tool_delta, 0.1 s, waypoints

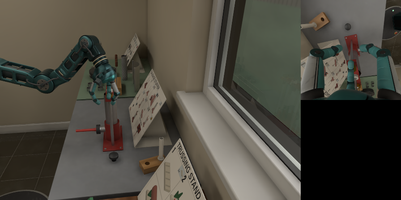R -182 472 937, 1 100 0, -83 0 56, 51, tips 0 -34 152, 30 17 152, -28 16 152. Base. Camera 766, 0 45 89, 100 -1 0

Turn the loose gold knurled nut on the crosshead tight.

R494524498500500500499i501500500m501499500 B500500500
